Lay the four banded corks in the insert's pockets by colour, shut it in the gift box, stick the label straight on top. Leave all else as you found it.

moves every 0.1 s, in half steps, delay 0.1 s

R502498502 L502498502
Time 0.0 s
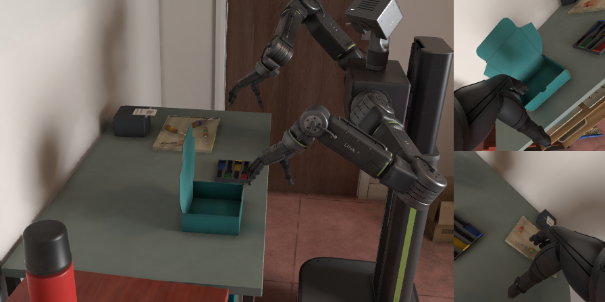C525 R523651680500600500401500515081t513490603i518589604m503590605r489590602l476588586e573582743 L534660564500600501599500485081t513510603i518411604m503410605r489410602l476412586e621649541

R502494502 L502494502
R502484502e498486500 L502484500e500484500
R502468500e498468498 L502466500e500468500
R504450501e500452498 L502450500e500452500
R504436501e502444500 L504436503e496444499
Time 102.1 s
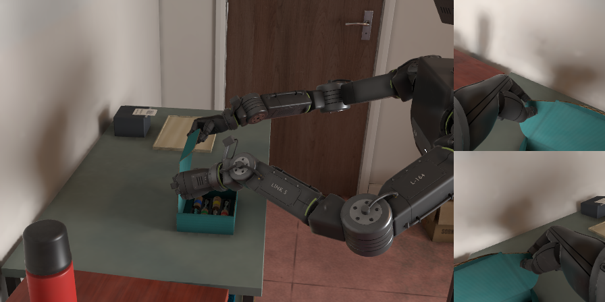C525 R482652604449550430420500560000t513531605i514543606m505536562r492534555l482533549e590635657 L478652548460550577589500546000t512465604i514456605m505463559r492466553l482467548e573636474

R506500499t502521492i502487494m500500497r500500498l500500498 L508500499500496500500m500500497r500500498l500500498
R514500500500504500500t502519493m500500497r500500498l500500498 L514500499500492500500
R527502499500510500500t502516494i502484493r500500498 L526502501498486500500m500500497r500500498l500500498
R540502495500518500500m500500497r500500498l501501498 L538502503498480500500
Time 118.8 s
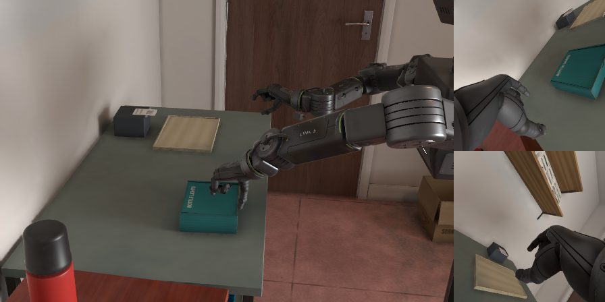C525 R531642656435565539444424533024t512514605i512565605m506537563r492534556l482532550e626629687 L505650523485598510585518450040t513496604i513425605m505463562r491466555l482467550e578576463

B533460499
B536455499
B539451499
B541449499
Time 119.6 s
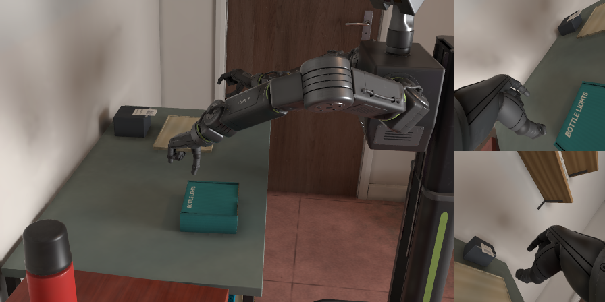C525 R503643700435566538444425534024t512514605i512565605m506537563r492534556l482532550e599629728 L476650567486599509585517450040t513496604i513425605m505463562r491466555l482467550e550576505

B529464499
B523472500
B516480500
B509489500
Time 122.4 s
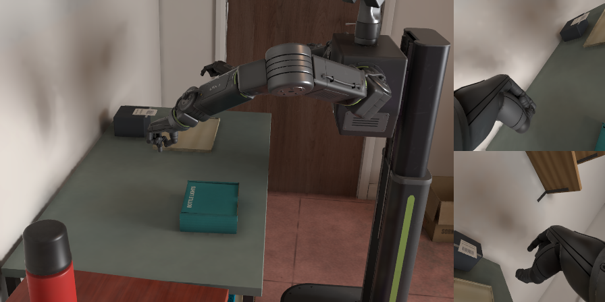C525 R489643720435566538443425534023t512515605i512564605m506537563r492534556l482532550e586629748 L463650587486599509585517450000t519462568i514457605m505463563r491466557l481468552e537576525

R425520519495470485500t500502500i500499500
R400526525494460479500t501507499i501494499m500500499r500500499
R385530530492454474500t500500499i500499500m499500500r500499500
R383530530492452476500t501506499i501494499m500500499r500500499
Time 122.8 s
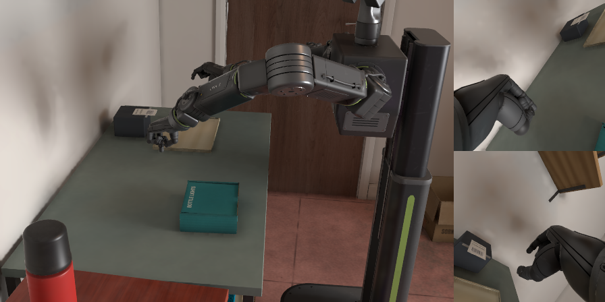C525 R479646722436571528434430527015t513520604i513559605m506537562r492534556l482532550e584628748 L463650587485599509585517450000t518463567i515461604m505463563r491466556l481468550e537576525

R392526525492456478500t500499501i500501501m500500501r500500501
R409518522493462484500t500503500i500498500m501500500r500501500
R430510516494470489500t499498501i499502501m500500501r500500501
R453504512495480493500
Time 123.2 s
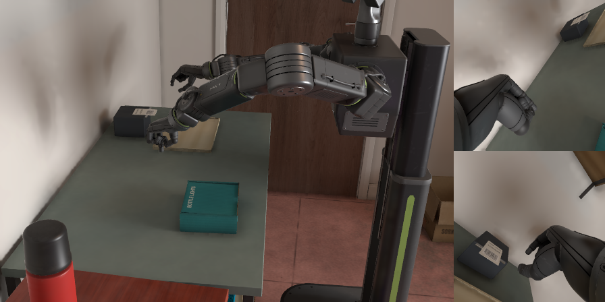C525 R461652726442581510420441512011t513523604i513557605m506536562r492534556l482532550e576627746 L463650587486599509585517450000t518463568i515461604m505463563r491466556l481468550e537576525

R475500506t500498500i500501500
hold
R498498500500498500500r500500499
hold
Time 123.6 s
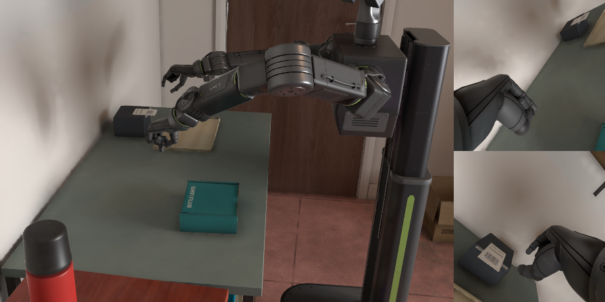C525 R455653727444583504417444506013t513521604i513557605m505536563r492534556l482532550e571626745 L463650587486599509585517450000t518463568i515461604m505463563r491466556l481468550e537576525

hold
R499518492500500510500
R497538481502498523500t500505499i500495499m500500499
R494566464501498539500t500501500i499500500
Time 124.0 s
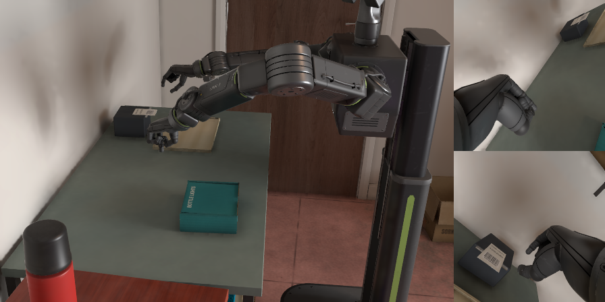C525 R454653727443582504418443505013t513521604i513557605m505537563r492534555l482532550e571627744 L463650587486599509585517450000t518463568i515461604m505463563r491466556l481468550e537576525

R490582454503496551500t500504499i500496499
R487590457503498553500t500498501i500502501
R485590469504502547500
R480578486503504531500
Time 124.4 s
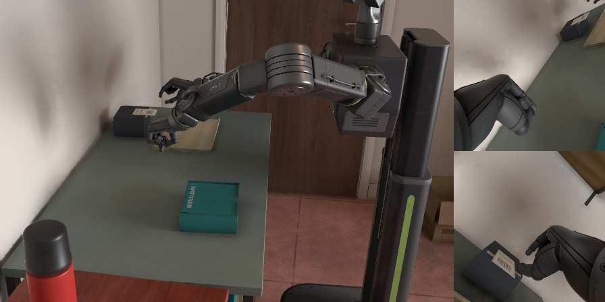C525 R451663720425566502434425502009t513524604i513555605m505536562r492534555l482532550e573649733 L463650587486599509585517450000t518463568i515461604m505463563r491466556l481468550e537576525

R472562495501504516500
R466536498
R464518498
R474506497
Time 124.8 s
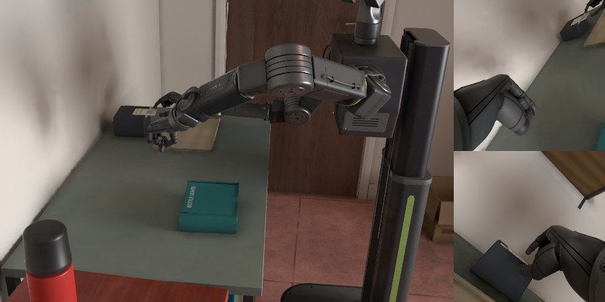C525 R446673718417555504445416502012t513522605i513557606m505536562r492534555l482532550e570666711 L463650587486599509585517450000t518463568i515461604m505463563r491466556l481468550e537576525

hold
hold
hold
hold
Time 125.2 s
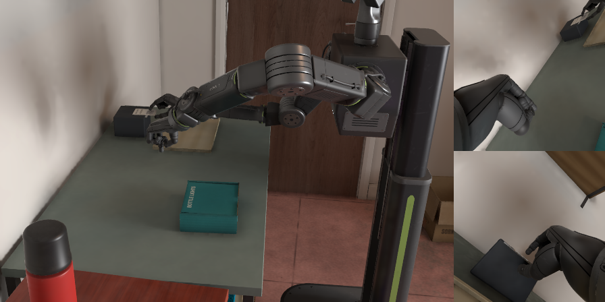C525 R443673718416554504446416502013t513522605i513557606m505536562r492534555l482532550e566666707 L463650587486599509585517450000t518463568i515461604m505463563r491466556l481468550e537576525

hold
Rt500507500i500493500
hold
Rt500507499i501492499
Rt500506499i501492499
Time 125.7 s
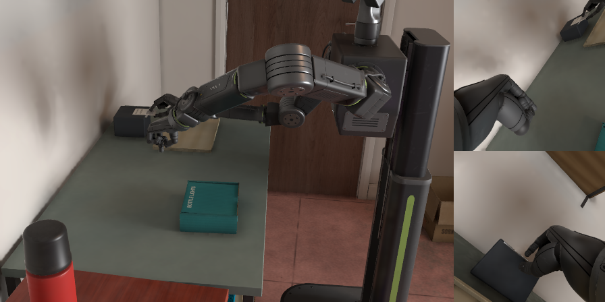C525 R443673718416555504446416503004t513527605i513551606m505536562r492534555l482532550e566666707 L463650586486599509585517450000t518463568i515461604m505463563r491466556l481468550e537576525

Rt500505500i501494500
Ri501495500
Rt500504500i500500499
Rt500503499i500495499
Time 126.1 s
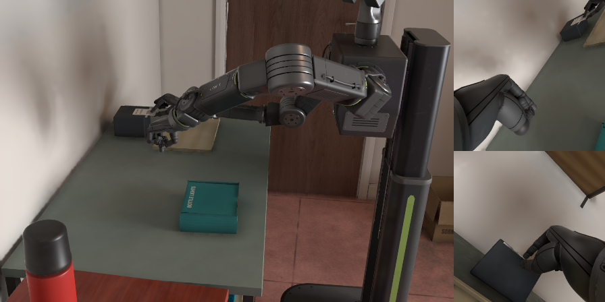C525 R443673718416554504446416503000t513531605i514546606m505536562r492534555l482532550e566666707 L463650586485599509585517450000t518463568i515461604m505463563r491466556l481468550e537576525

Rt500508497i501490497m500500499r500500499l500501499
Rt501509497i502488496m500500497r500500497l501500498
Rl501500498
Rt501508497m500500497l501500498
